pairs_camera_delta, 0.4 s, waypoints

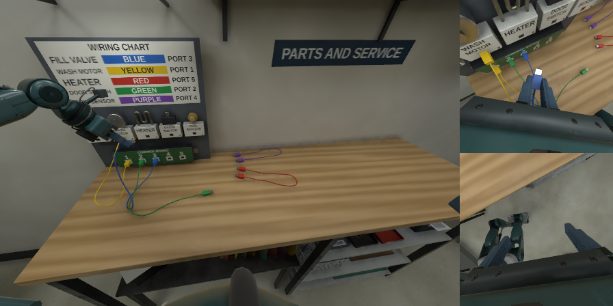R 391 76 212, 0 81 59, 100 4 -6, 110. L -354 -36 514, 26 46 85, 85 31 -43, 17. Base. Head 4 36. Camera 489, 0 -81 -59

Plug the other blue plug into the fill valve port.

R: position x=+0 y=+0 z=+0 | L: position x=-113 y=-2 z=+15 rotation rx=+0.0 ry=-21.4 rz=-15.2 grip=-17 | base forward=+0 left=+0 turn_left=+0.0
